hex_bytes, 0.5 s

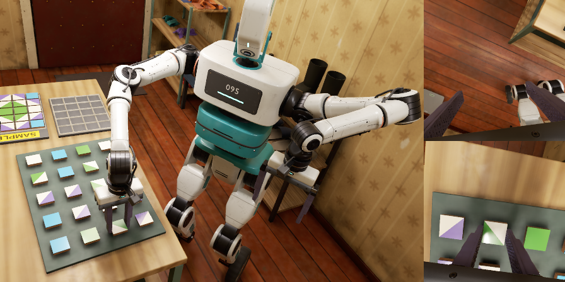R -130 938 743, 0 100 0, -86 0 -50, 45. L 325 755 728, 0 100 0, -87 0 49, 128. Base. Camera 971, 11 60 79, 98 -17 0

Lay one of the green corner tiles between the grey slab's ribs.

71C7F06FC800800800B9E800800800800800800000800800800
